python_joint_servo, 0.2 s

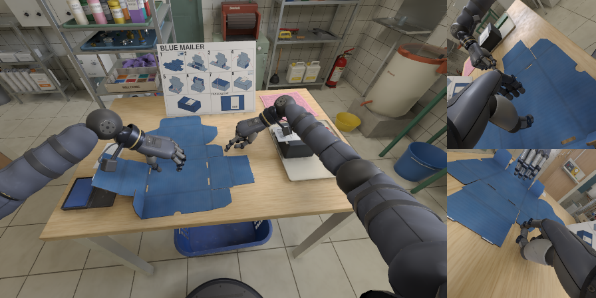R joints 57 24 -48 55 98 -80 -77, 611 -116 2, -2 20 -98, -5 98 20, 0, tips 33 78 95, 29 110 122, 5 40 64, -10 37 59, -22 38 55. L joints 56 49 -58 106 90 -68 -41, 490 141 59, 9 1 -100, -6 100 0, 46, tips 15 -17 124, 21 -77 125, 4 -78 125, -12 -78 122, -28 -80 109. Torso joints 674. Base. Camera 129 -6 534, 67 -5 -74, -8 -100 0
right.servo_j([1.002, 0.414, -0.838, 0.965, 1.703, -1.400, -1.342])
right.gripper.move(0.000)
right.move_thumb(0.033, 0.078, 0.095)
right.move_index(0.029, 0.110, 0.122)
right.move_middle(0.005, 0.040, 0.064)
right.move_ring(-0.010, 0.037, 0.059)
right.move_little(-0.022, 0.038, 0.055)
left.servo_j([0.984, 0.859, -1.016, 1.852, 1.572, -1.195, -0.720])
left.gripper.move(0.046)
left.move_thumb(0.015, -0.017, 0.124)
left.move_index(0.021, -0.077, 0.125)
left.move_middle(0.004, -0.078, 0.125)
left.move_ring(-0.012, -0.078, 0.122)
left.move_little(-0.028, -0.080, 0.109)
torso.move(0.674)
base.move(0.000, 0.000, 0.000)

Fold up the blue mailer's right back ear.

right.servo_j([0.994, 0.409, -0.850, 0.965, 1.679, -1.382, -1.343])
right.move_index(0.030, 0.109, 0.122)
right.move_ring(-0.010, 0.037, 0.058)
left.servo_j([0.936, 0.848, -1.033, 1.829, 1.541, -1.151, -0.754])
left.move_index(0.021, -0.078, 0.125)
